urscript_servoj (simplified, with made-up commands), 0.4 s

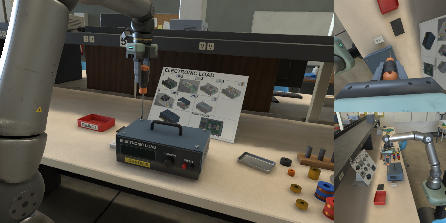R joints 11 14 7 81 -2 85 -76, 528 -44 257, 0 0 -100, 95 -30 0, 31. Torso joints 443. Base. Camera -194 -362 388, 91 28 -30, 31 -95 6
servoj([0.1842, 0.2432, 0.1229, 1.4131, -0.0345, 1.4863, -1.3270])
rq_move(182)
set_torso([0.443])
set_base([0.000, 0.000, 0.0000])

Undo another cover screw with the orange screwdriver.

servoj([0.2753, 0.2432, 0.2363, 1.4231, -0.0555, 1.4836, -2.2504])
rq_move(205)
